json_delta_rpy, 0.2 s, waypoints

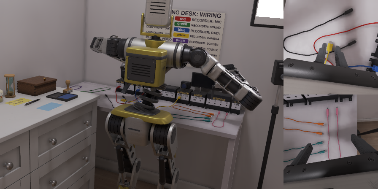R 384 -321 882, 46 8 -88, 17 -99 0, 110. L 413 320 814, -3 43 -90, 100 6 -1, 25. Base. Camera -1416 -510 1346, 90 35 -26, 38 -92 8

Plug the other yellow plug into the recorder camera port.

{"right": {"position": {"x": -0.2, "y": 0.0, "z": 0.2}}, "left": {"position": {"x": 0.0, "y": -1.4, "z": -23.0}, "rotation": {"roll": -0.3, "pitch": -0.4, "yaw": -1.0}}, "base": {"forward": -0.1, "left": 0.0, "turn_left": 0.0}}
